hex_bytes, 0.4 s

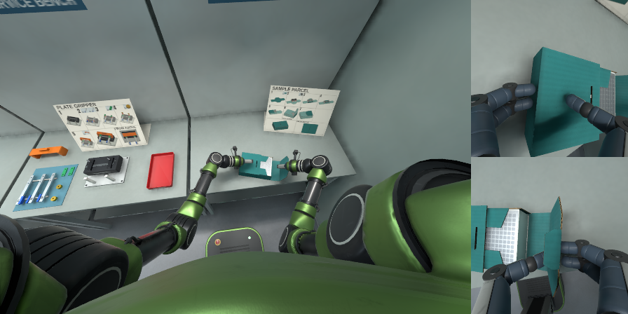R 284 816 396, -11 92 38, 99 13 -3, 9, tips 0 -5 126, 12 19 129, -12 23 129. L 52 849 450, 41 82 40, 91 -38 -15, 42, tips 0 31 129, 12 -27 130, -12 -30 131. Base. Camera 892, 0 87 50, 100 0 0

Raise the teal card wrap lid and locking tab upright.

8596947436A38147FAFF280086A7C680078B7CF8007887DB800800800800800800ABC800800800800800800800800800800800800
